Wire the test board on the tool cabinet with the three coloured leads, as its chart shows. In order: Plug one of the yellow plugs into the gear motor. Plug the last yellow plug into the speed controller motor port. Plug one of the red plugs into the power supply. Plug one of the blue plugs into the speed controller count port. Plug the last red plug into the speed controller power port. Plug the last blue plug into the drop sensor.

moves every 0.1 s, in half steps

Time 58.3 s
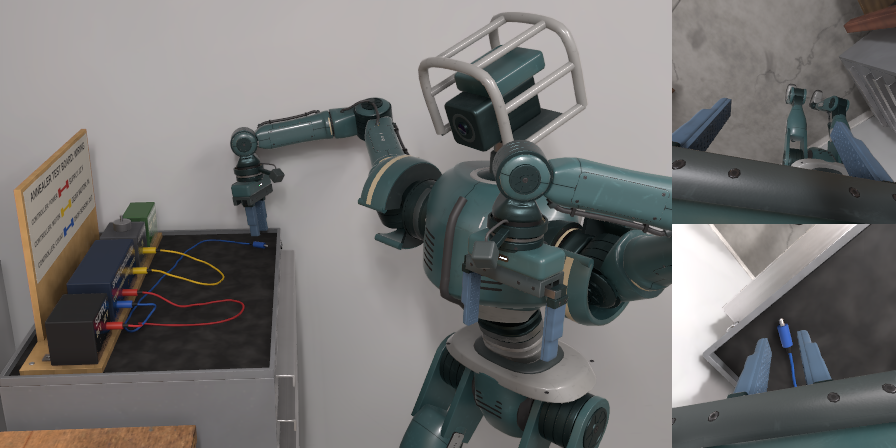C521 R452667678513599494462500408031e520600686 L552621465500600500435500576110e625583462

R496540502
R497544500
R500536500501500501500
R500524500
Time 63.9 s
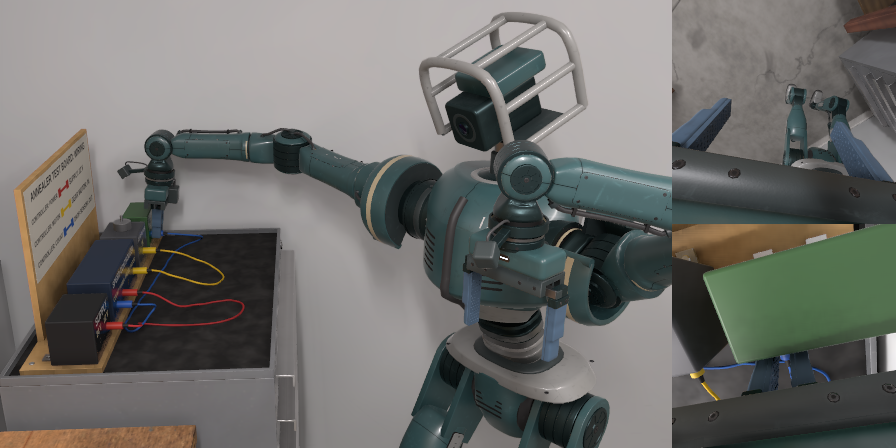C521 R393667675488599499497501600013e474614667 L552621465499600500435500576110e625583462

R499498499
hold
hold
hold
R499498499499500501518
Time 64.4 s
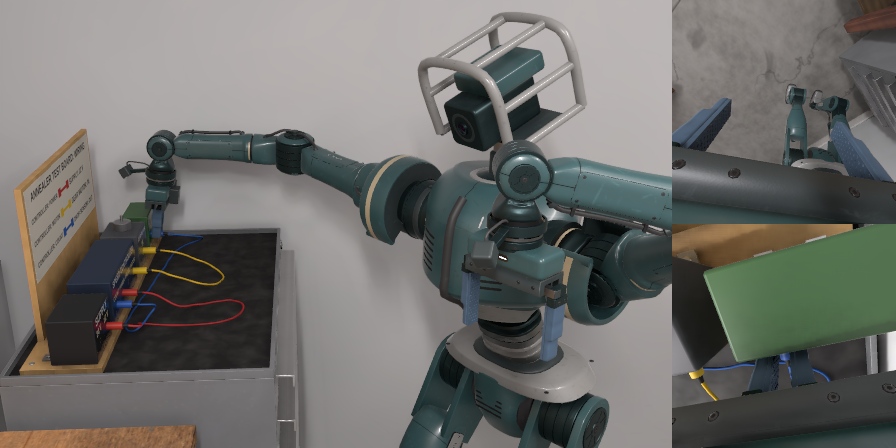C521 R393667675486599499496501600013e476615669 L551621465500600500435500576110e625583462

hold
hold
hold
hold
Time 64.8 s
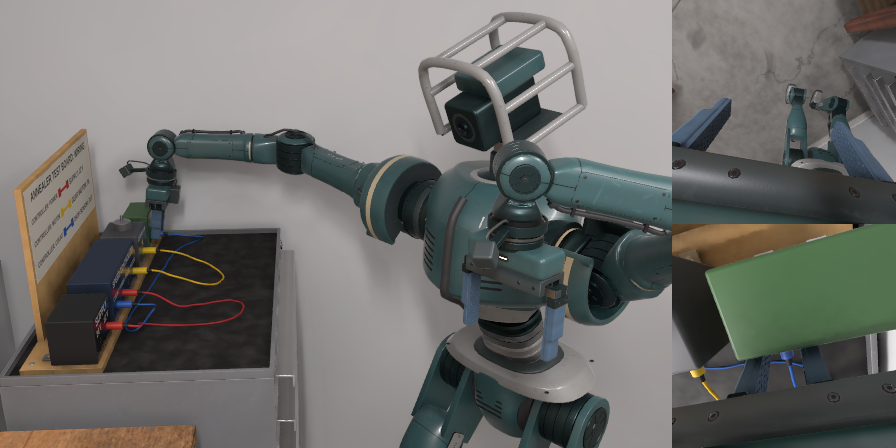C521 R393667675486599498497501600031e476614669 L552621465500600500435500576110e625583462

hold
R500496500
R503486500
R507472501
R518448501
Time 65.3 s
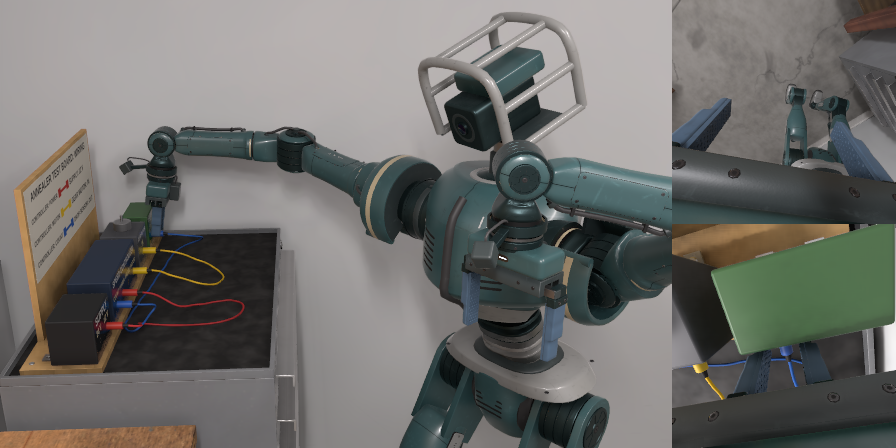C521 R393664675485599498497501600031e476613669 L551621465500600500435500576110e625583462

R533428500500500500539
R551420501
R568426504
R575436505
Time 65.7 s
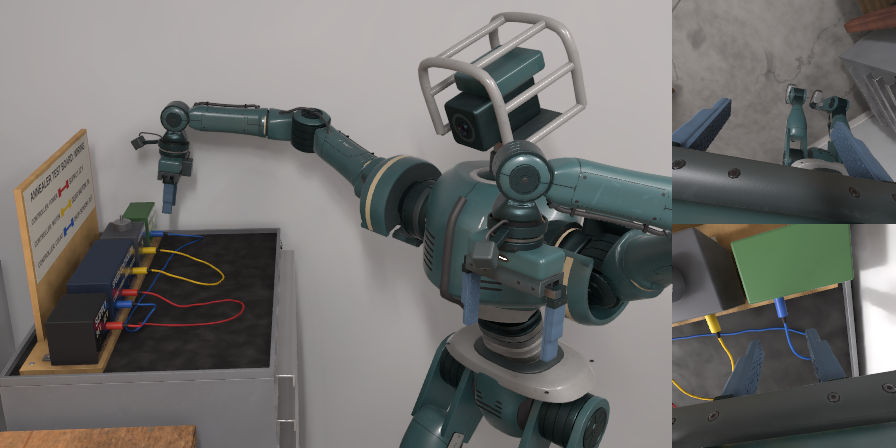C521 R403648675485599499496501600052e486601674 L552621465500600500435500576110e625583462

R574448503
R557462501
R535476500
R516490501
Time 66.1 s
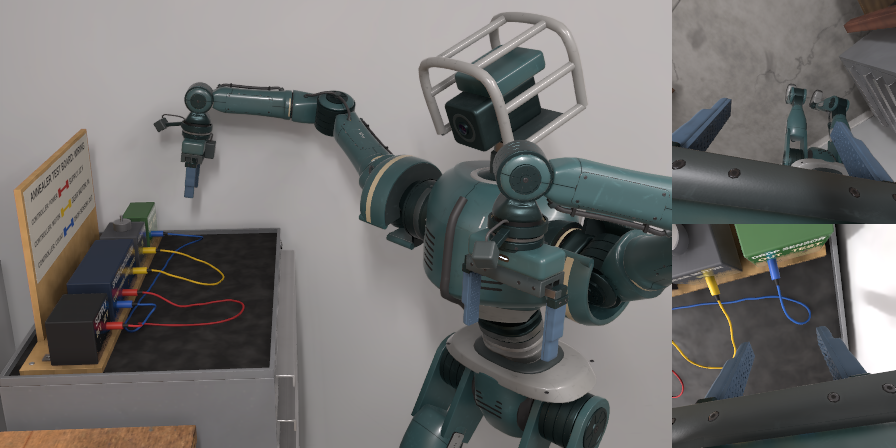C521 R415639676485599499496501600070e498594678 L552621465500600500435500576110e625583462

hold
R500500500
hold
hold
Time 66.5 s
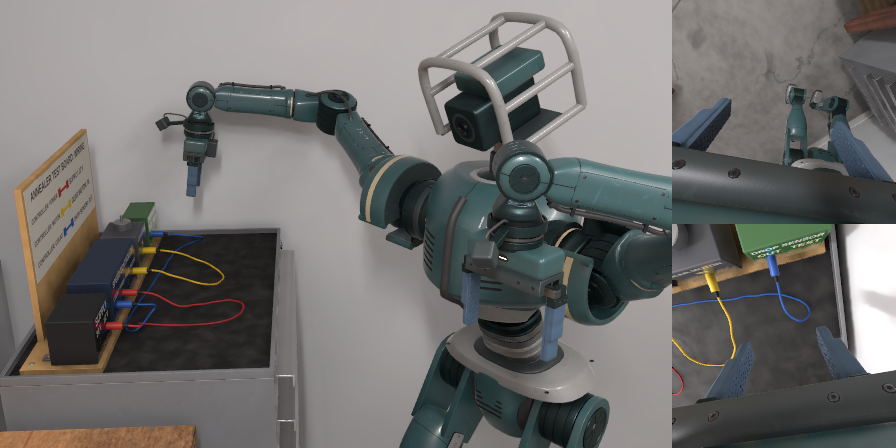C521 R415639676485599498496501600070e499594678 L552621465500600500435500576110e625583462

hold
hold
hold
hold
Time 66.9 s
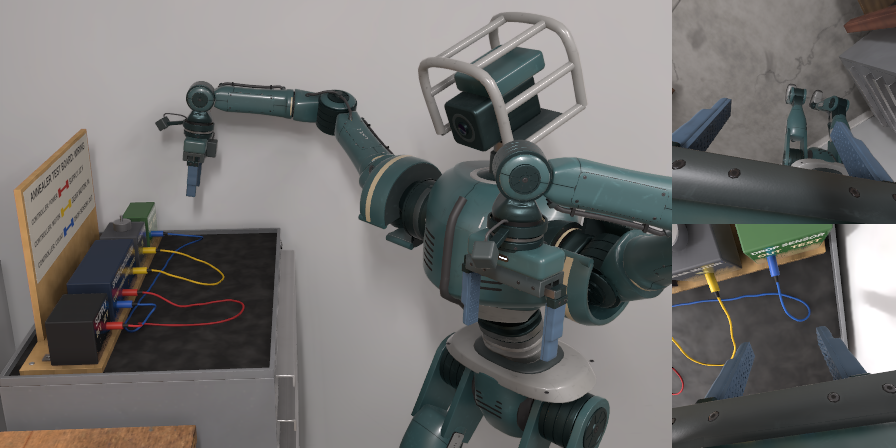C521 R415639676485599498496501600070e498594678 L552621465500600500435500576110e625583462

done
